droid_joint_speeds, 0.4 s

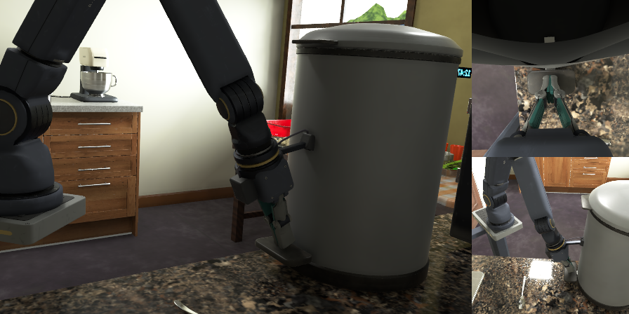R joints -8 24 -9 123 57 25 -95, 519 69 62, 30 30 -91, 70 -72 0, 0. Camera 580 -608 318, -20 96 -20, 97 22 7

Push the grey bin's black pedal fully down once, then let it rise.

[0.12, 0.12, 0.14, 0.00, 0.20, -0.10, -0.23, 0.99]
